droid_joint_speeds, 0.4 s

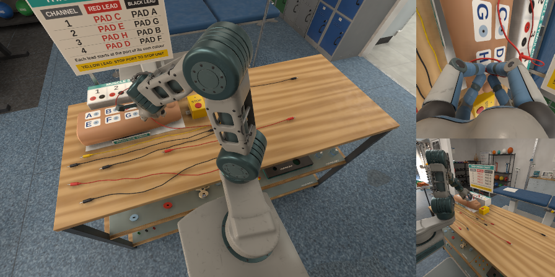R joints 9 -58 9 127 27 15 82, 597 187 943, 60 3 -80, 57 -73 39, 14, tips 0 -14 156, 15 0 157, 0 19 157, -12 0 155. Torso joints 566. Base. Head -18 56. Camera 7 141 1526, 53 -17 -83, -31 -95 0

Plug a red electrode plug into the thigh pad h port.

[0.02, 0.00, -0.01, 0.01, -0.01, -0.01, -0.01, 1.00, 0.000, 0.000, 0.000, 0.000, 0.000, 0.000, 0.000, 0.000, 0.000, 0.000, 0.000, 0.000, 0.000, 0.000, 0.000, 0.000, 0.00, 0.00]
